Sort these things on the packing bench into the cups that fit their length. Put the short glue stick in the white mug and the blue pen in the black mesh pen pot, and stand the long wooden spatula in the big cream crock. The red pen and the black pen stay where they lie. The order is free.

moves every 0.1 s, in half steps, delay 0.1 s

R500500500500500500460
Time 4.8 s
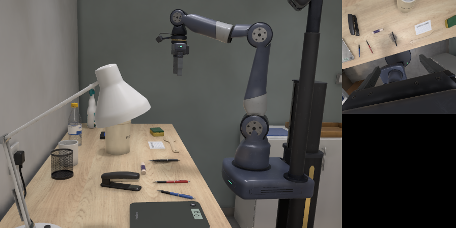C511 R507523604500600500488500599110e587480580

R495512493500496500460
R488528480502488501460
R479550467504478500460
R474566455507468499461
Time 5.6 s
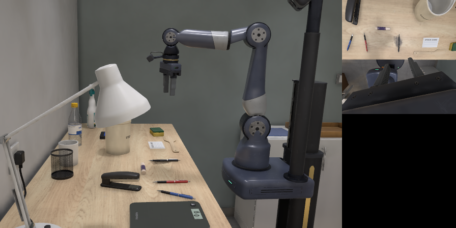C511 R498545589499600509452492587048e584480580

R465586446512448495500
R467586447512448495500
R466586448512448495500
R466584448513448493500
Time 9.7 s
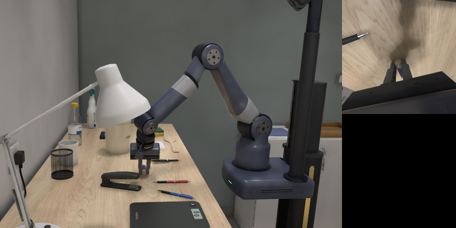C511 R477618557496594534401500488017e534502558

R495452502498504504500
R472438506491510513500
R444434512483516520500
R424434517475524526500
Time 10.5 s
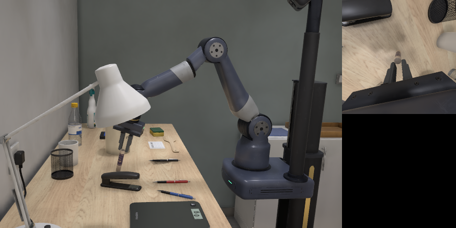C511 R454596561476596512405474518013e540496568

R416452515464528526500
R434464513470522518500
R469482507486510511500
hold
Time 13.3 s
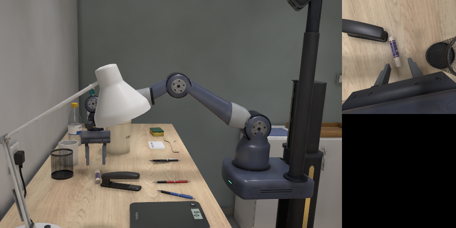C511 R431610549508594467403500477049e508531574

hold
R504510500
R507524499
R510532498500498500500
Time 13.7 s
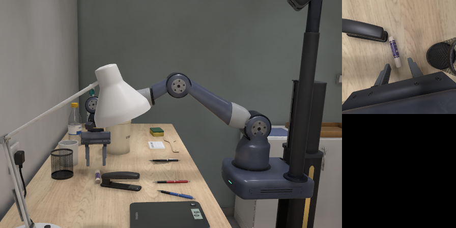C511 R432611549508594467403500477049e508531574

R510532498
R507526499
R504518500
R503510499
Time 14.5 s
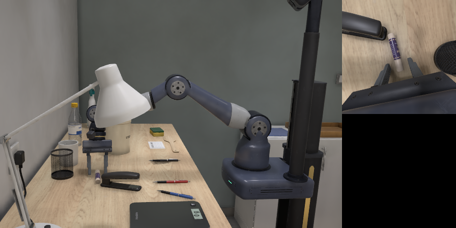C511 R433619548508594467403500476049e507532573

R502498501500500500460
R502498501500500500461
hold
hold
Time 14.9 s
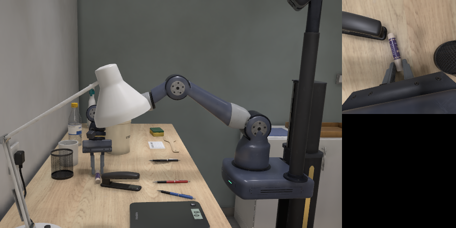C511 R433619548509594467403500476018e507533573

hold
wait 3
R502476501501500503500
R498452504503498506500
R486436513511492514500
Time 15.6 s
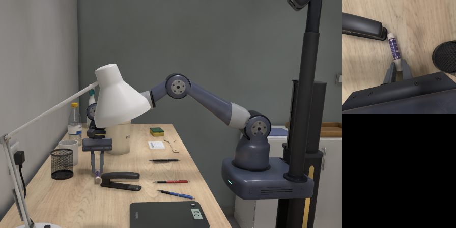C511 R433615549507594467403499476018e508531573

R473432522517486524500
R462430530524480533500
R455430535529478535500
R454434537531478536500
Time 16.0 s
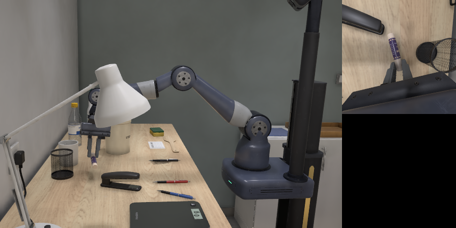C511 R426601554492598481408485464018e512523572

R454438537532478534500
R454440537534478534500
R451442538535478532500
R453442539535478532500
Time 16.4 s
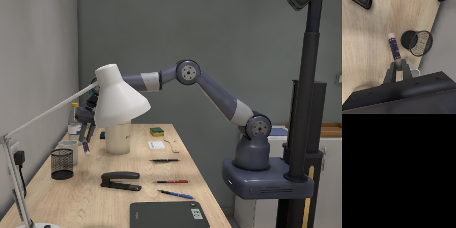C511 R415588562469595502421475444018e516517571

R453444539538480531500
R450442539541480530500
R447444540540482527500
R446444544541484526500
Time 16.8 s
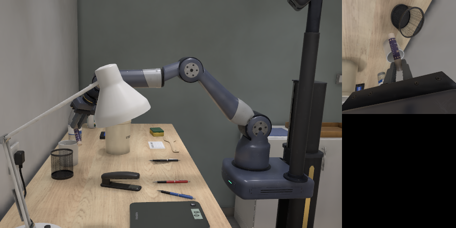C511 R404576570448583521436479426018e519515569

R442448547543484525500
R446466544538486522500
R452486540534490518500
R469510529527494514500
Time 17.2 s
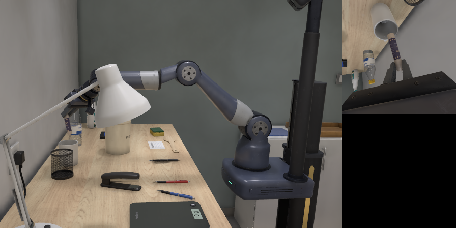C511 R392567579433565536448493415018e516518569

R488524514518496509500
R501518503509496505500
hold
hold
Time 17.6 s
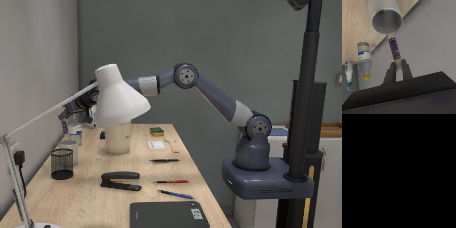C511 R389571582428556541451500413018e514521569

hold
R504514500
R507532499
R509548496
R512558495499502502500
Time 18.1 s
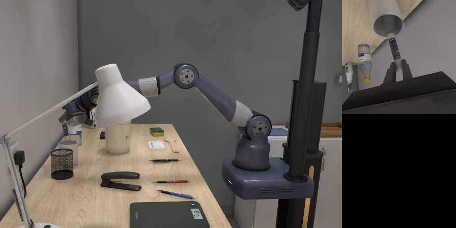C511 R390574582428556540451500413018e514521569

R514564494
R514564494500500500500
R512556495
R511546497
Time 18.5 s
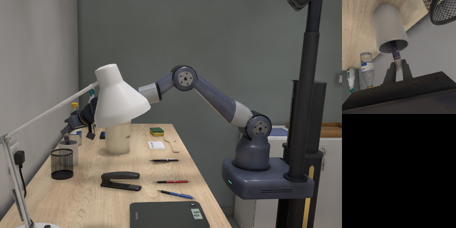C511 R392588580428556541450500413018e513523568

R510534498
R505522498
hold
R502502501500500500510
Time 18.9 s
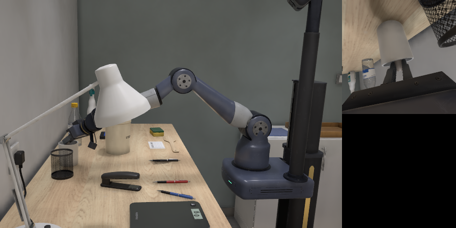C511 R394596579428556541451500413018e512526567

R504498502500500500509
hold
hold
hold
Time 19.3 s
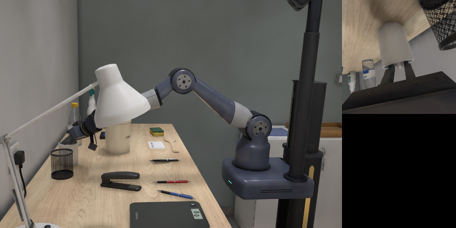C511 R394597579428556541451500413027e512526567

hold
R514478494
R529458488
R546438486496502500500
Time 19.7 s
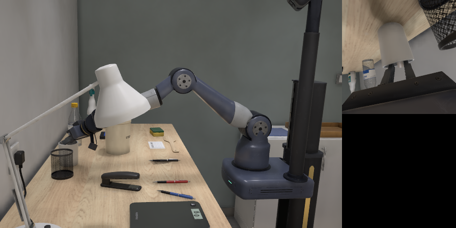C511 R395595579428556541451500413027e512524567

R559432490493506496500
R579436512489510494500
R599452536484514492531
R611468555480516490500
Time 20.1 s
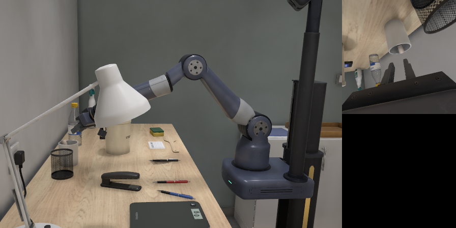C511 R407582577431559541447497415027e523510567

R613484565481518488500
R609498572481520488500
R608506574481522488500
R607512576482524486500
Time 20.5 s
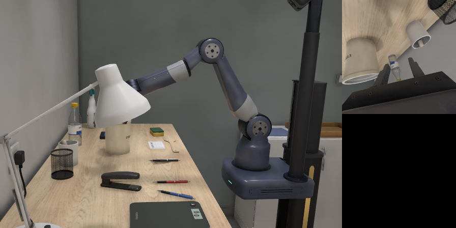C511 R428578588439568540438491422053e539495574

R606516578482524486500
R605520579482524486500
R603524579482526486500
R601528579485528485500
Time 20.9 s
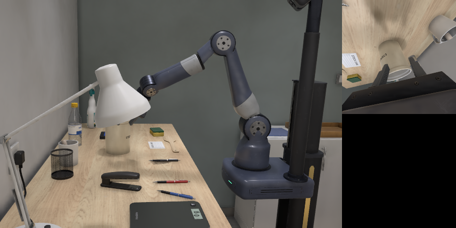C511 R453581606454579539424486437058e552488581

R599530578487526486500
R598534580487526486500
R598538580487528486500
R594542578489526487500
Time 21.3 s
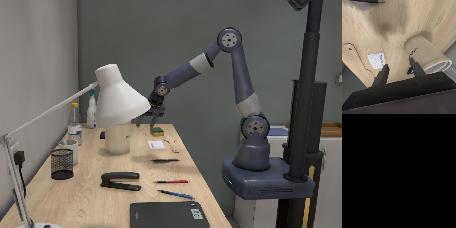C511 R475587623469587537412488455058e559485586

R593546577491526486500
R588550577493524487500
R583556575495522488500
R571558564497520489500
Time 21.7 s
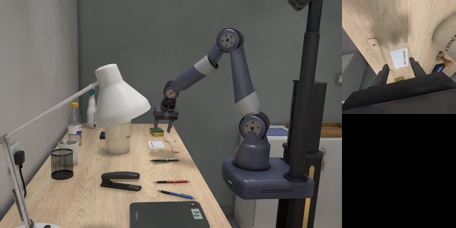C511 R494597640484592535404494473058e561485593

R552556547497516492500
R532550530498512495500
R518540518500508496500
R507522508
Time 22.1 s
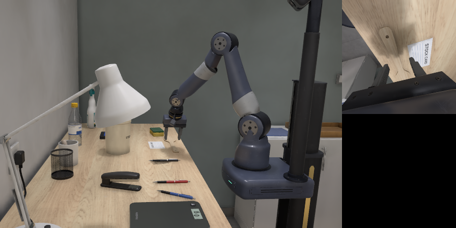C511 R506610650494594533401499485058e556489601

hold
hold
hold
R500500500
hold
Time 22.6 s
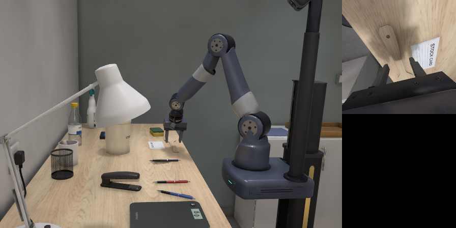C511 R507612652496594534401500487058e554490603

R500502500
hold
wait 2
R504516497
R505530496500498500500
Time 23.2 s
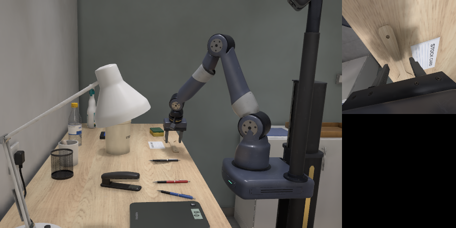C511 R507613652495594534401500487058e554490603

R505532496
R503522499
R503512499
hold
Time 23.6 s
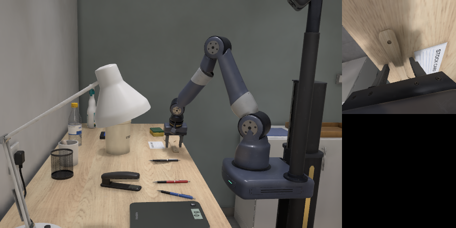C511 R508619651495594534401500486058e550493605

hold
R502504501499500502460
R502504501499500502460
R500504500500500500460
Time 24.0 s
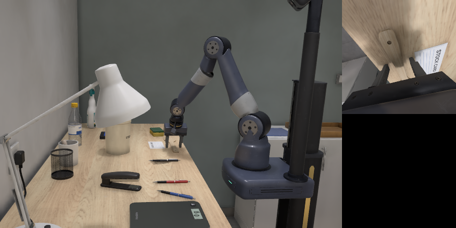C511 R508619651495594534401500485056e550493605

R496504500499500502460
R500504500499500502462
hold
hold
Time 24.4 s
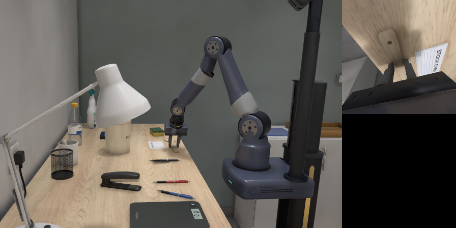C511 R508619651495594534401500485029e550493605

hold
R498478499
R495450497496502503500
R480426490489506508500
R462414482480510512500
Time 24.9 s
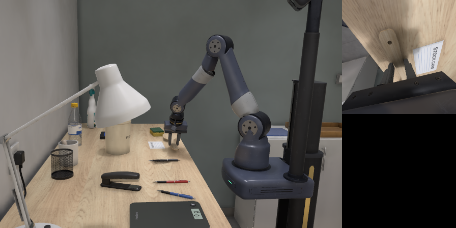C511 R508614651494594533401499486029e554491603

R446404474471514517500
R437396470465518520500
R430394466462520521500
R428396465460520520500
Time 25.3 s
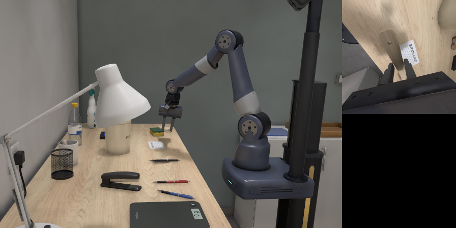C511 R497594646486598515401486498029e562486598

R426396464456520520500
R425394466452520518500
R424394465451520517500
R422396464451520515500
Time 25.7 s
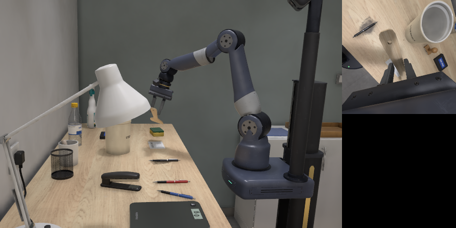C511 R481571638472595488405475519029e562486599

R422396464451520513500
R420396463449520512500
R418398462450518510500
R417400464451516508500
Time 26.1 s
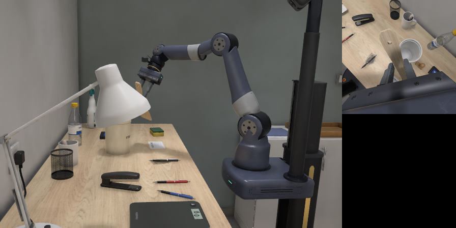C511 R464549631459582461412477542029e556490604

R413404464452514506500
R413414464454512506500
R416440466460510504500
R426474473470508502500
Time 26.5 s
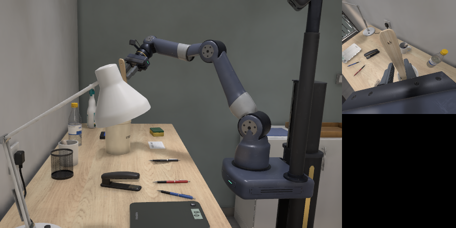C511 R445528623450563440418490557029e544498610

R452506484477506501500
R480528494484504501500
R497522501
R502508501497500501500
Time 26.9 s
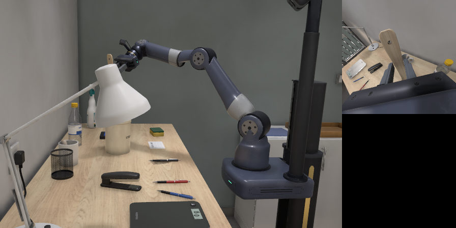C511 R434528619447551432421500561029e537505613

hold
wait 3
R503498499
R504496497
hold
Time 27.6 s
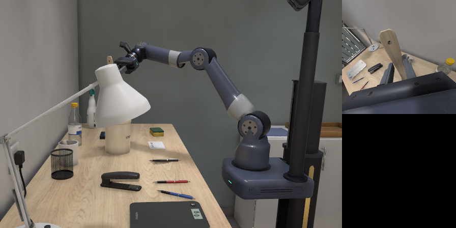C511 R434529619447550431421500561029e537505613

hold
hold
R503518499
R503542499
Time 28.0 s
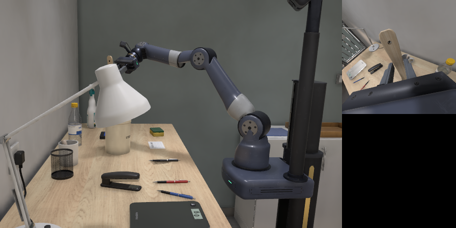C511 R434529619447550431421500561029e537505613

R501562498
R500576500
R501584498
R503582499
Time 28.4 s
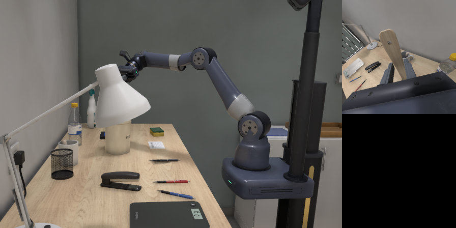C511 R434541619447549431421500561029e537505613

R503582499
R500582500
R500572500
R501560498
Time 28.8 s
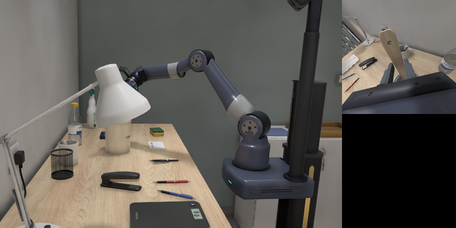C511 R434560619447550431421500561029e534508615

R503542499
R503528499
R503514499
R503504499500500500514
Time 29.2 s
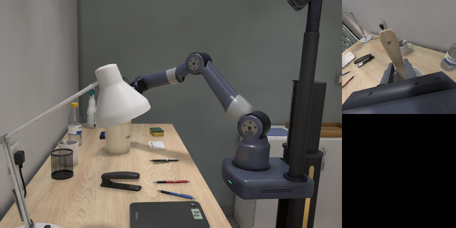C511 R434570619447550431421500561029e532510616

hold
hold
hold
hold
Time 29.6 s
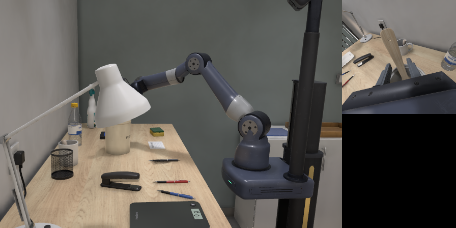C511 R434571619447550431421500561043e532511616

hold
R510480512
R523462521501502498500
R539450516501502494500
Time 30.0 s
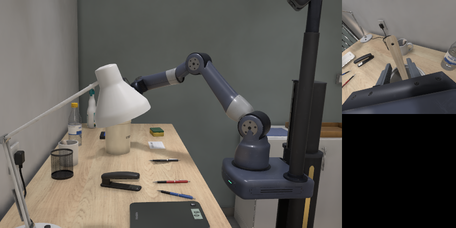C511 R434569620447550431421500561043e533510616

R550448495501504485500
R560472454502508474500
R563502413502510465497
R562522393502514461500
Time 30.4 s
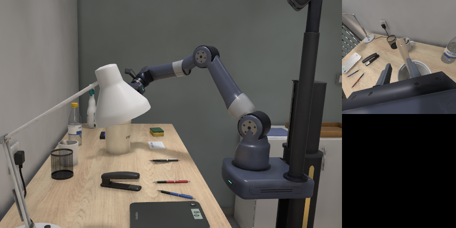C511 R444561618450556434424508564043e541501612

R560532394504516457500
R558536397505518455500
R556538396506520454500
R555540398508522455500
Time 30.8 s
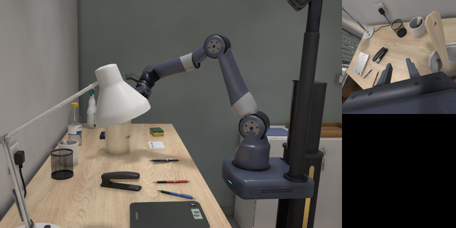C511 R457567595462571441438529573040e550491597

R553542397510522455500
R553542399511524454500
R552544401512526455500
R551544402513528457500
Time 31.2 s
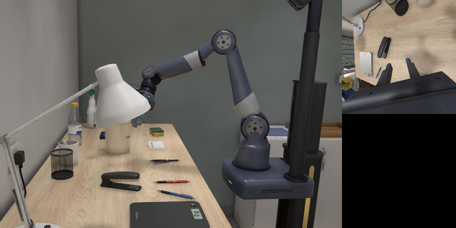C511 R468576572480585451464540584040e554487586

R552546401515528458500
R551548402517530459500
R552550401519530460500
R550550400520530461500
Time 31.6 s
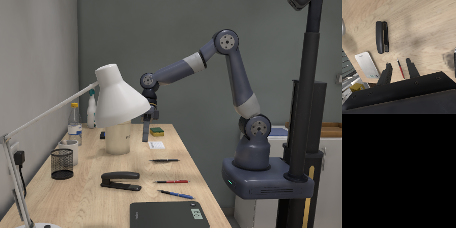C511 R479587550499593464496536593040e552488577

R549552401521528464500
R547554405521528468500
R548558408519526472500
R539554421518522478500
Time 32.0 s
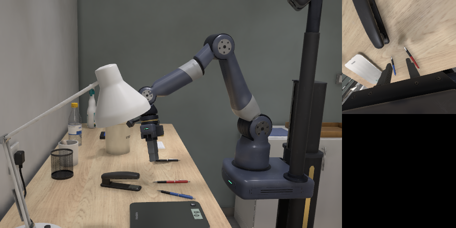C511 R489598529519596478523518596040e545493564

R533550436515518481500
R524542458509512487500
R515536476506508492500
R507520490
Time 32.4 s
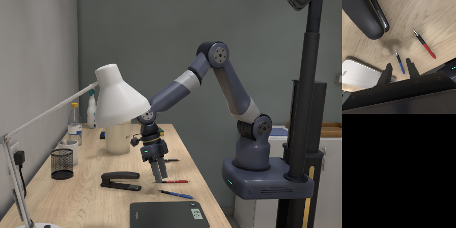C511 R496610514530594486537502593040e538501553

hold
hold
R501498503500500500500
hold
R502500501
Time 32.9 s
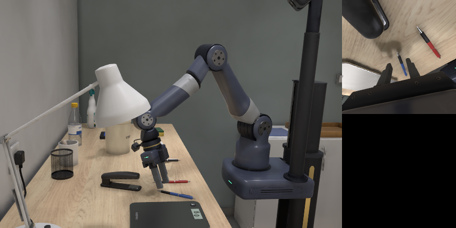C511 R497612513531594487539500592040e537502551

R508514502
R513528505
R512530504
R508522502
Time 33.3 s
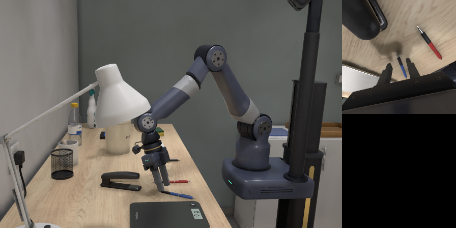C511 R498616513531594487539500592040e536503550

R504512502
hold
hold
R502498501500500500460
